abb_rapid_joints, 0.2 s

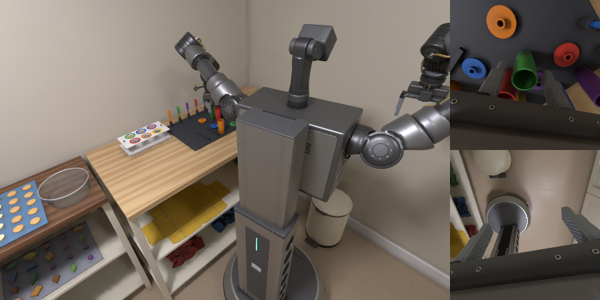R joints -31 140 54 119 -75 40 160, 427 -310 271, 0 0 -100, 0 -100 0, 110. L joints -16 123 -24 97 -44 27 37, 347 672 80, 0 0 -100, 93 36 0, 56. Torso joints 686. Base. Camera -635 -289 754, 60 54 -59, 63 -77 -7
T_ROB_R: MoveAbsJ [-31.3,140.3,54.1,118.5,-75.4,40.1,159.9], vmax, fine, tool0;
T_ROB_R: g_MoveTo 110.0;
T_ROB_L: MoveAbsJ [-16.3,123.0,-23.6,96.7,-44.4,26.8,36.8], vmax, fine, tool0;
T_ROB_L: g_MoveTo 56.3;
Set_torso [685.6];
Set_base [0.0,0.0,0.0];

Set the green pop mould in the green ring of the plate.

T_ROB_L: g_MoveTo 31.3;
